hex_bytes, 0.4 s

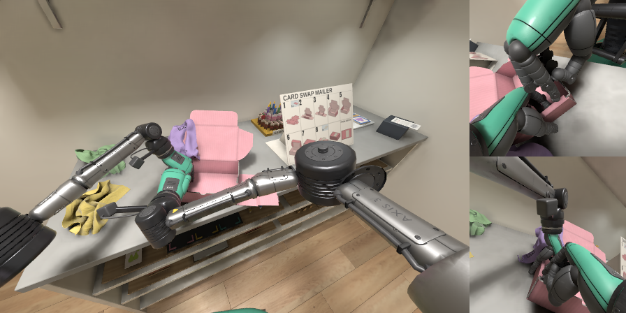R -196 410 324, -23 85 48, 7 -47 88, 0, tips 21 44 80, 17 50 125, 6 44 74, -10 40 66, -22 39 60. L -198 469 379, -22 97 3, -97 -23 11, 12, tips 15 -25 128, 24 -53 123, 4 -52 121, -12 -51 119, -21 -42 51. Base. Head -6 33. Camera 489, 1 66 75, 100 -1 0

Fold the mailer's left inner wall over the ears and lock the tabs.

800800800800800800FFF8008008007F78108068008008008008008008008008007FF8087D5800800800FFF7F682E7D87E88687D57FE8417E77FD80C7F4800800800800800800800800
